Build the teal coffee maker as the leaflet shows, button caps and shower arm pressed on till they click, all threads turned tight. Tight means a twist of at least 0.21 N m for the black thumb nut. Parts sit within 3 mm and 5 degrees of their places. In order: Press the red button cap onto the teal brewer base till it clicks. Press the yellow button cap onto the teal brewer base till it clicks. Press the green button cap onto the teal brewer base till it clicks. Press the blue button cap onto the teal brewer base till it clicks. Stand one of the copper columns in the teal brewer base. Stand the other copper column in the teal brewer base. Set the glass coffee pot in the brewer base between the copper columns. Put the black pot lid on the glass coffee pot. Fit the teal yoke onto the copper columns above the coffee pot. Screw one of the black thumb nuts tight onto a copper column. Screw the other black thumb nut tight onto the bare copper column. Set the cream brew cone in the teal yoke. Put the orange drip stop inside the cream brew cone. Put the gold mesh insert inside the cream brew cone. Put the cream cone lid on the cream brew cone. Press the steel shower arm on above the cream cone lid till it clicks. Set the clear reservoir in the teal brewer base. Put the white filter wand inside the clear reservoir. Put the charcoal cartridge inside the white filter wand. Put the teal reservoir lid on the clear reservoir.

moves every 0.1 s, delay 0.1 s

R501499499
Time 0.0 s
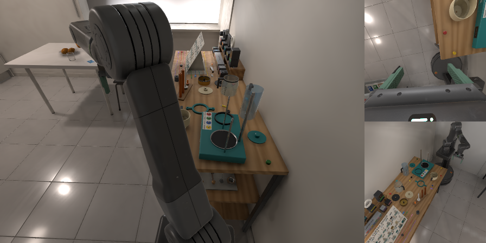C541 R437594400500600500599500487110e481521319

R501497499
R501490499e500491500
R501482499e500482500
R501476499e500478500
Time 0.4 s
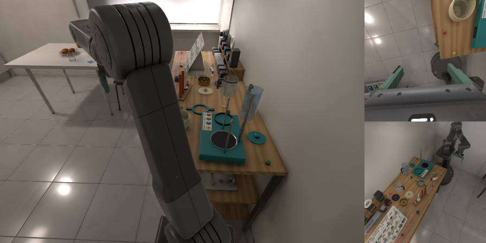C541 R437593400500600500599500486110e481521319

R501473499e500479499
R501476499e500480499
R501480499e500480500
R501480499e500480500
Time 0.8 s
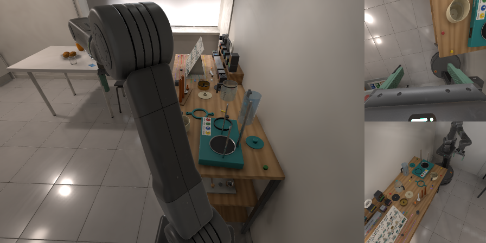C541 R437592400500600500599500486110e481521319

R501480499e500480500
R501485499e500480500
R501493499e499487500
hold
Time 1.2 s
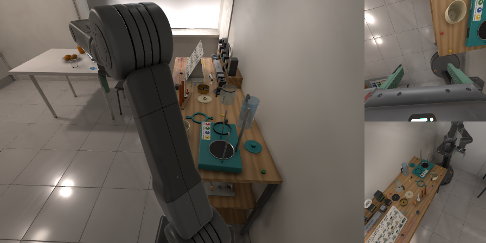C541 R437594400500600500599500486110e481522319

hold
hold
hold
R508514501500503500460
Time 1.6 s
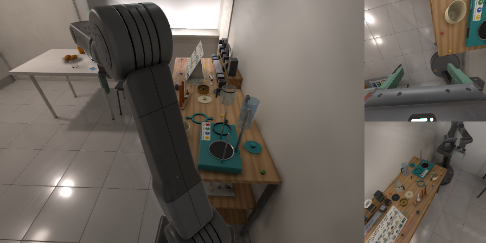C541 R437594400500600500599500486110e481521319

R514532504500507500460
R519543507500509500460
R521546508500510500500
R522548508501511500460
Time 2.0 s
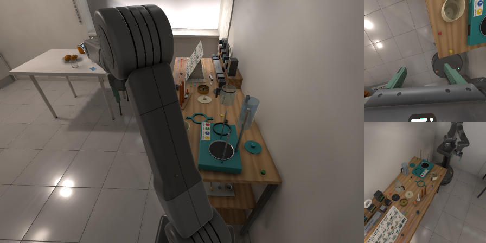C541 R443609403500600500597500476083e481522322

R521548508501511500464
R522548508500510500500
R522549508500510501500
R522549507501511501500
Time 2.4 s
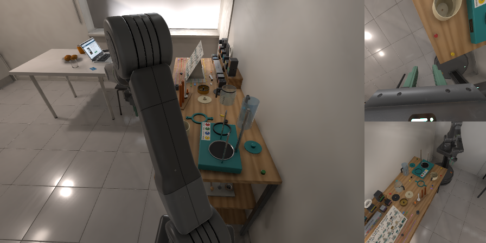C541 R453631407500600499592500460036e480526330

R521548507501511500500
R521548508500510500500
R521548508500510500500
R522548508501510500500
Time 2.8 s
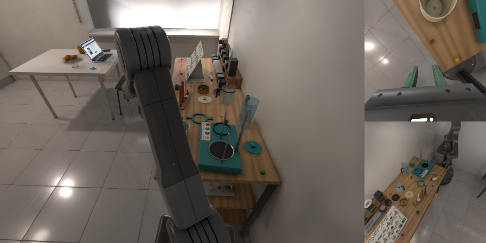C541 R461653411500600499584500446036e479533341

R522547508501510500500
R521547507500511500500
R520545507500510500500
R516536506501508500500
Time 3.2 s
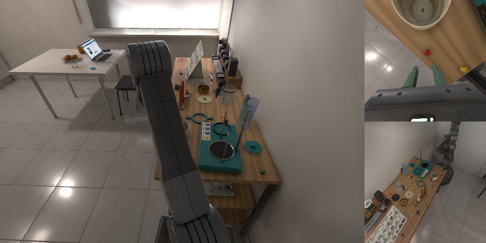C541 R472678415500600499573500432036e478547357

R511525503501506500500
R506512501
hold
R501499499
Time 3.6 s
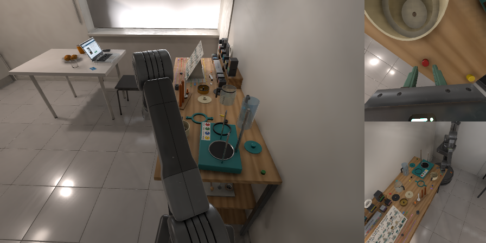C541 R474685416500600500569500428036e479551361

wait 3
R501498499
R501498498
R501498498
hold
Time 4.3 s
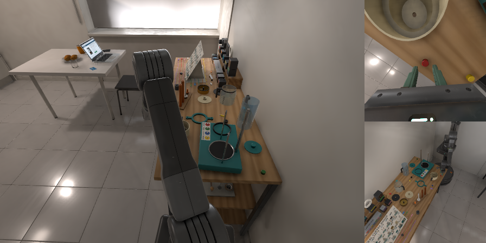C541 R475685416500600500569500428036e479551361

hold
hold
R500511499
R500523500
R500525500
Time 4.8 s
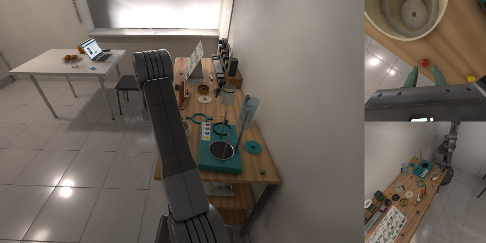C541 R474686416500600500569500428036e478552362

R501518499500500500500
R501509499
hold
hold
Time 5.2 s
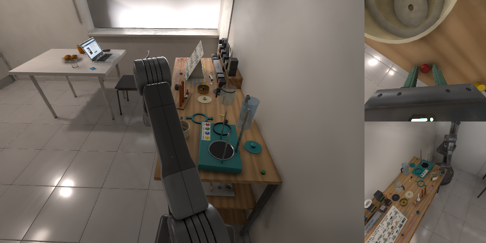C541 R475695416500600500569500428036e477558366

R501499499500500500464
hold
hold
hold
hold
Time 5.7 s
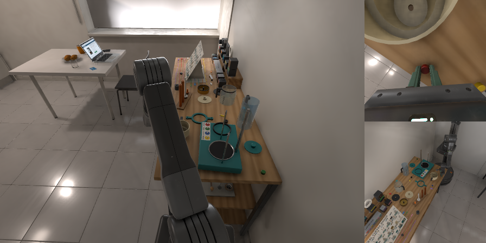C541 R475695416500600500569500428021e477558366

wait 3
R500495499
R501489499
R505476501500501500500
R509464504500502500500
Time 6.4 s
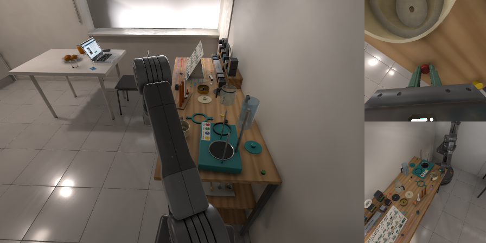C541 R475692416500600500569500428021e477557365

R513456507500504500500
R518455510500505500500
R523458513500506500500
R528466516500507500500
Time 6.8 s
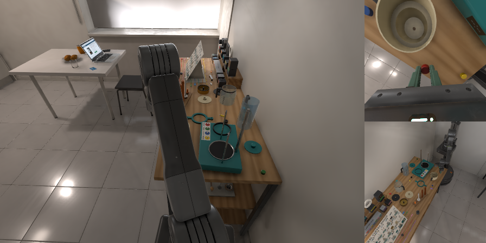C541 R481673421500600500565500424021e484547359

R536480521500510500500
R542494525500512500500
R544500526500512500500
R544500526500512500500
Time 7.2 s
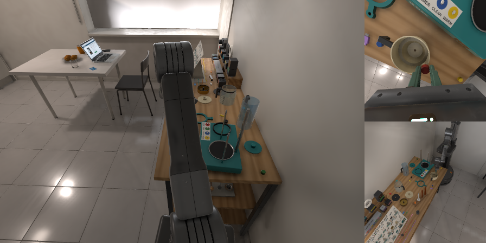C541 R500666432499600500550500413021e496547362

R544499526500512500500
R544500527501512499500
R544506526501511499500
R543511525500511500500
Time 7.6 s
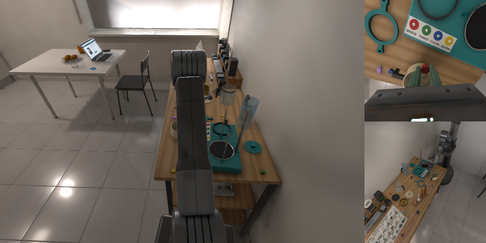C541 R516667444500600500535500406021e503553368

R541515525500512500500
R539516523501511500500
R531515518501508500500
R522512513500506500500
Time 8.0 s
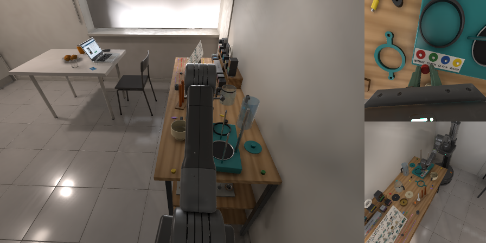C541 R534673454499600500519500402021e513566376

R511506507
R503501501501501499500
hold
hold
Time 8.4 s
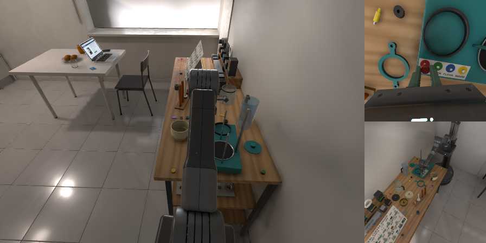C541 R538676457500600500515500401021e516572379

hold
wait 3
R499500499
hold
hold
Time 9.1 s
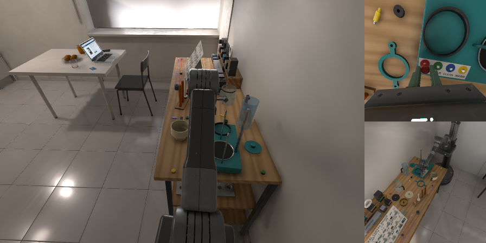C541 R538676457500600500515500401021e516572379

hold
R500507500
R500515500
R500516500
R500510499
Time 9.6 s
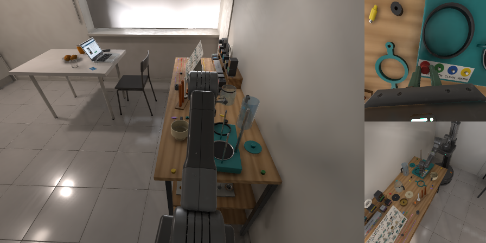C541 R538681457500600500515500401021e516574380

R500505499
R500504499
hold
hold
R500500499500500501510
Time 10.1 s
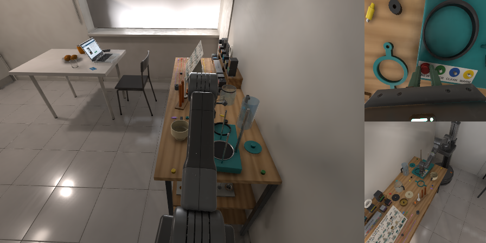C541 R538683458500600500515500401021e516576381

R500500499500500501509
hold
hold
hold
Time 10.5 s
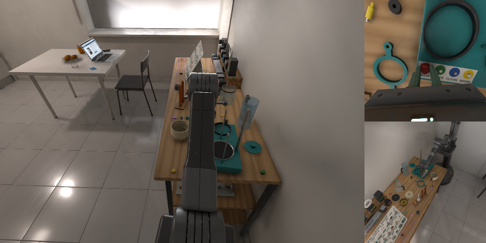C541 R538683458499600500515500401029e516576381

hold
R500494499
R500487499
R500486499
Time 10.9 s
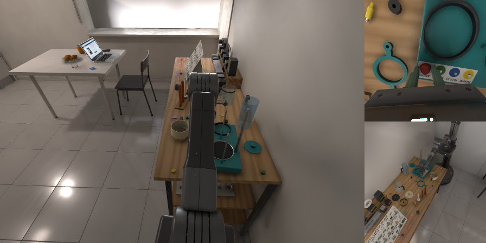C541 R538682458499600500515500401030e516576381

R499490499
R499495499
R500497499
hold
